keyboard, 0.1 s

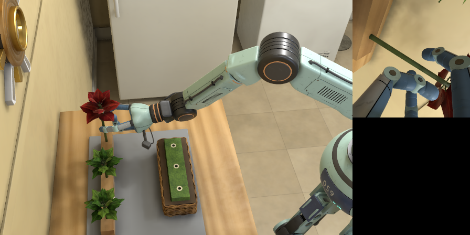R -212 1001 885, -96 24 -11, -24 -97 -3, 38, tips 0 29 102, 23 13 147, -23 13 147. Base. Camera 1134, 1 74 68, 100 -1 0

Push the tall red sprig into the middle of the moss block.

> x4 index -4 -3 1 middle 5 -2 1
